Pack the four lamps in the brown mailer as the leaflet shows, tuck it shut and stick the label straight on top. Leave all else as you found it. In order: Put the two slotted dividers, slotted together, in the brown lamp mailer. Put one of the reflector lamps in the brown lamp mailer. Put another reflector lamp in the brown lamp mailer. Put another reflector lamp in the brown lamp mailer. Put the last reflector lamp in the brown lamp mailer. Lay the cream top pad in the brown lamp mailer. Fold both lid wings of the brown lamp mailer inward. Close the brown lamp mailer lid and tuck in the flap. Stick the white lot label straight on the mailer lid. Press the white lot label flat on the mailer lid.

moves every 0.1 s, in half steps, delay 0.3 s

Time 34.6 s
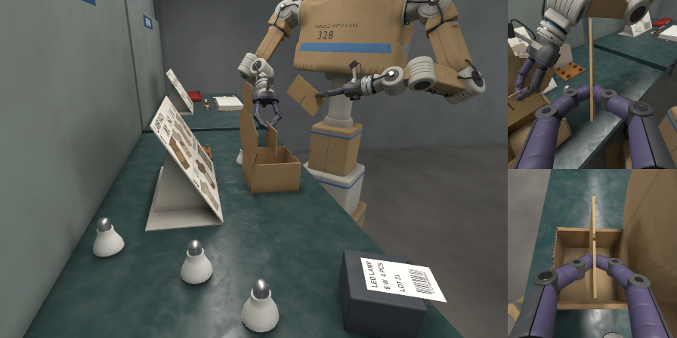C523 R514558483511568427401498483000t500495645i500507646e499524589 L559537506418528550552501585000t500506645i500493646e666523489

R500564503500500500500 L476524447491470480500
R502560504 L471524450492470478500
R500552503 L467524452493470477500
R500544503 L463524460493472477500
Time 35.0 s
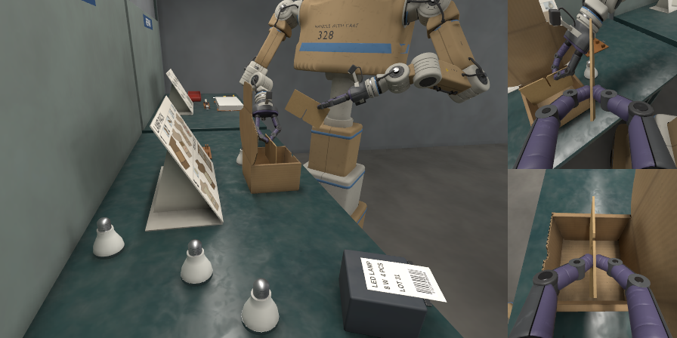C523 R514571484512568428402499483000t500495645i500507646e502526591 L557543493416544531535502594000t500506645i500493646e668522487

R500540503e505500494 L457524465495470478500
R502536504 L453522466495470478500
R499520504 L448522473498470477500
L441524480499470479500
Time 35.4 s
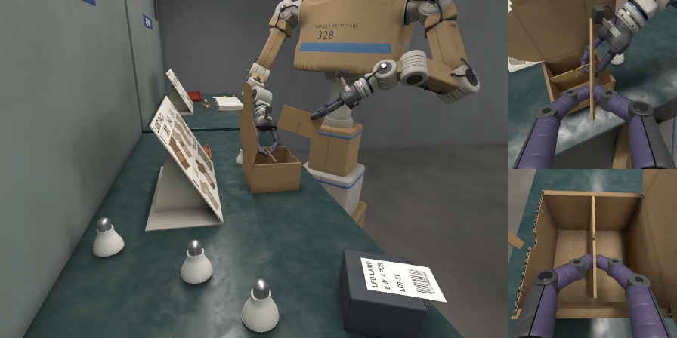C523 R514583484512568428402500483000t500495645i500507646e505528591 L549550482420559511515502599000t500506645i500493646e659522486

L431526493499470479500
R500500503 L425526503501470480500
L433520512501476483500
L448514519500482487500
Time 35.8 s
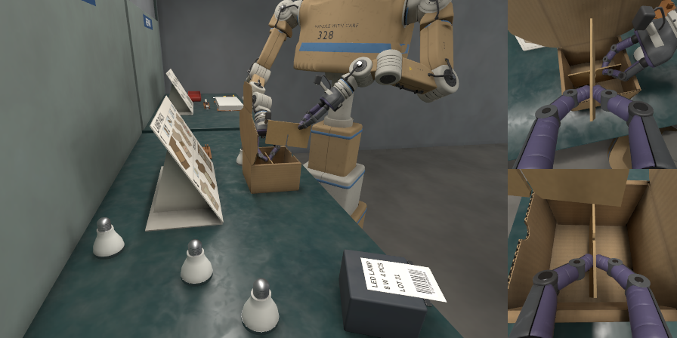C523 R514586484512568428401499483000t500495645i500507646e505528591 L538556476429571494494503600000t500506645i500493646e643522486

Rt500528482i500457466 L470506514
L491500508
hold
hold
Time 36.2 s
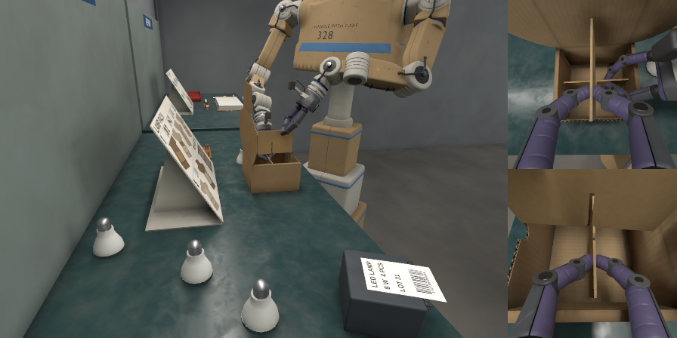C523 R514586484512568427401499483000t500495645i500507646e505528591 L525561478440578484479503598000t500506645i500493646e625520490

hold
hold
hold
L500496503
hold
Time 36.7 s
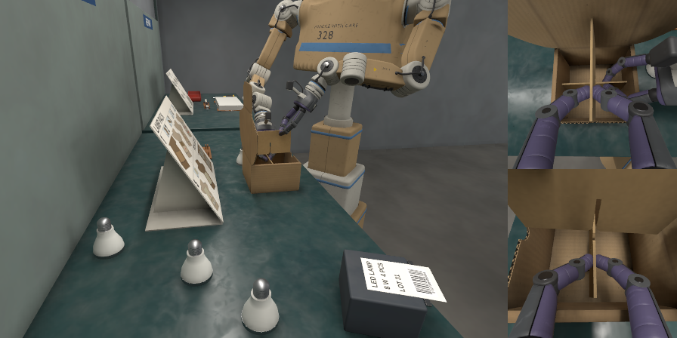C523 R514586484512568427401499483000t500495645i500507646e505528591 L524561478440578484478504598000t500506645i500493646e624520491

hold
hold
R503498503500500500500 L504506501497498503500
R505498504498500499500 L506514502495496506500
L507520504495498506500
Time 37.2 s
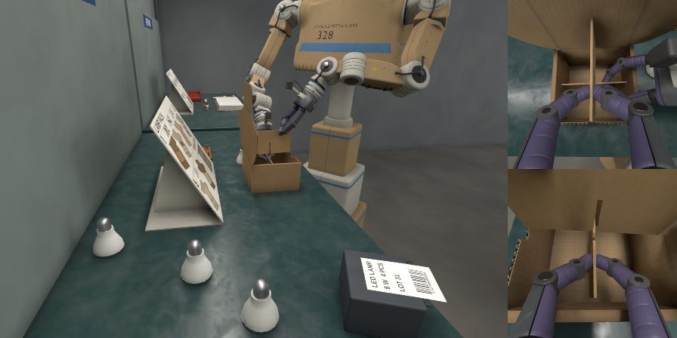C523 R514586484512568428401499483000t500495645i500507646e505528591 L524561478440578484478504598000t500506645i500493646e623520491

L506522502
L503522503
L502524501e501498496
L502528501e501498496
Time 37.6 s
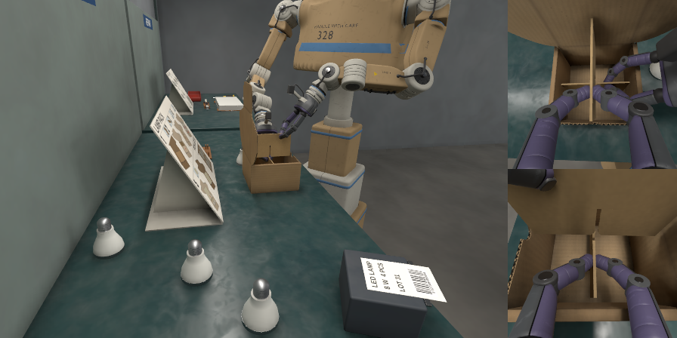C523 R514586484513567427401500483000t500495645i500507646e506528591 L524564479438576481477505597000t500506645i500493646e627521491

L502530501
L503534503
L503536503
L503534503
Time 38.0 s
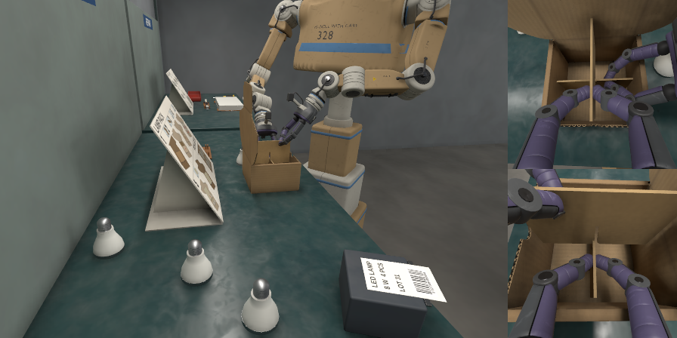C523 R514586484513567427401500483000t500495645i500507646e505528591 L524570478437576481477506597000t500506645i500493646e627521490

L502532501
L504536501t500474484
L502544501t500472482i500541469
L497550500
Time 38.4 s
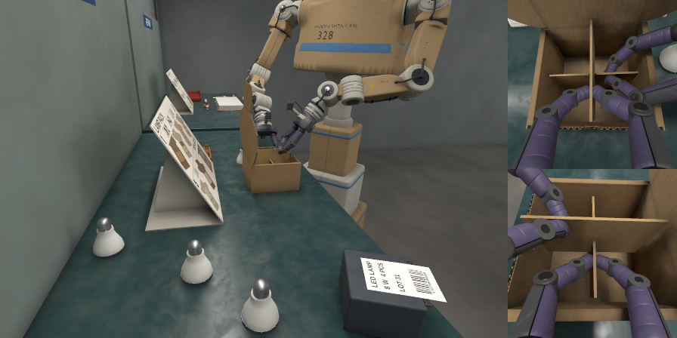C523 R514586484512567427401500483000t500495645i500508646e505528591 L524577479437575481477505597000t500505644i500493646e628522492

L493530499
L502510504
hold
hold
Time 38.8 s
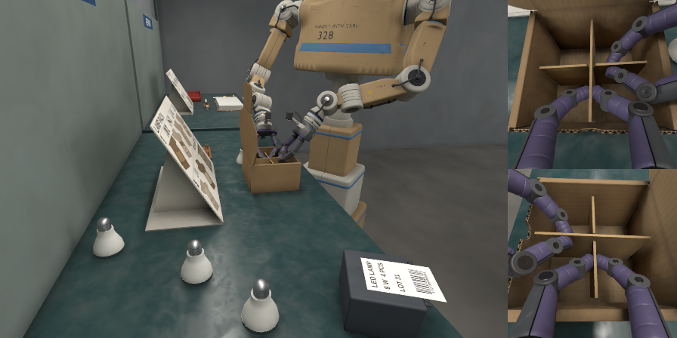C523 R514586484512567427401500483000t500496645i500508646e505528591 L524585478437576481477505597000t500505644i500493645e626523494

hold
Rt500521488i500465476 Lt500478487i500534478
Rt500507497i500486494 Lt500492496i500513494
Rt500499500i500501500 Lt500501500i500499500
Rt500497500i500503500 Lt500503500i500497500
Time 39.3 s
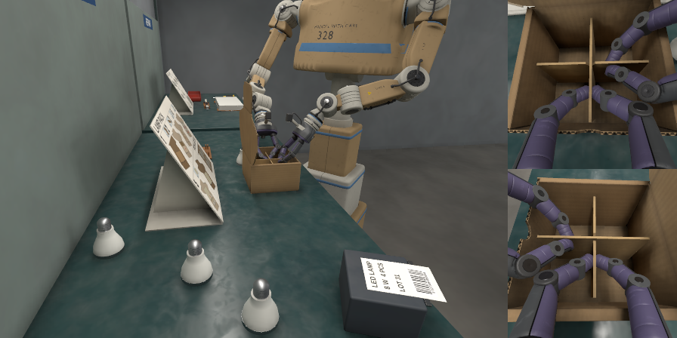C523 R514586484512567427401500483000t500495645i500508646e505528591 L524586479437575481477506597000t500505644i500493645e626523494

Rt500496500i500505500 Lt500504500i500497500
Rt500492500i500505500
Ri500504500
Rt500496500i500501500 Lt500503501i500499500
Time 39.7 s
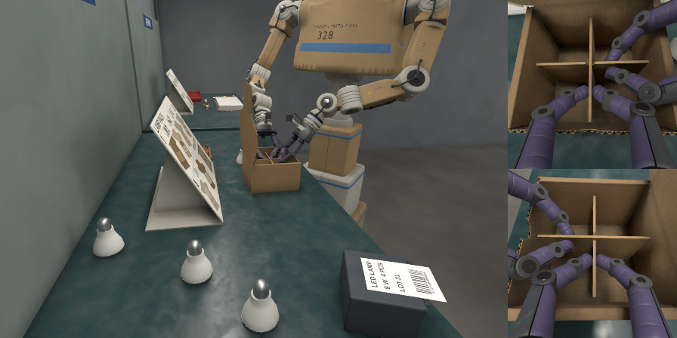C523 R514587484513567427401500483002t500492646i500511647e505528591 L525586479437576481477506597002t500508645i500489646e626523494

Rt500498500 Li500499500
Lt500503501
R503494503t500498500 L502494501t500502500
R501482511 L510482503e508496491
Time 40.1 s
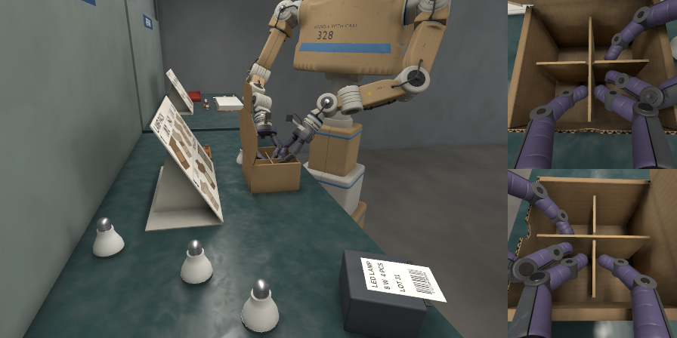C523 R514587484513567427402500483012t500486646i500514647e505528591 L525586479437576481477505597006t500511645i500488646e627523494

R498468524 L521468509e521498486
R495454535 L531452510
R494442542t500501500 L537440512i500499500
R501430552503504500500 L535438511t500501500
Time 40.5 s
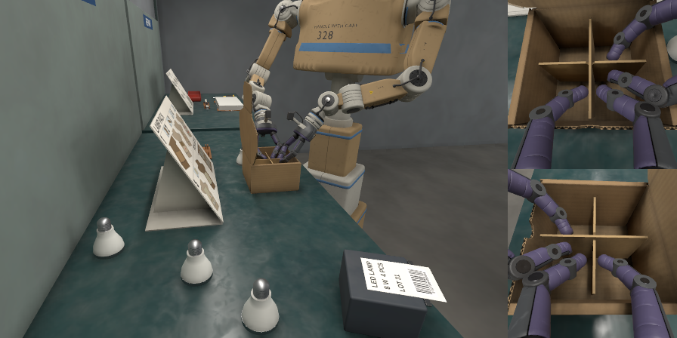C523 R514584486513567427402500483013t500484646i500514647e505528592 L526584479437575481477505597009t500513645i500487646e628523493

R506428562506508499500 L529448508t500501501
R498446576509518502500 L517468504
R483470584512528502500e487496560
R465492587510534500500
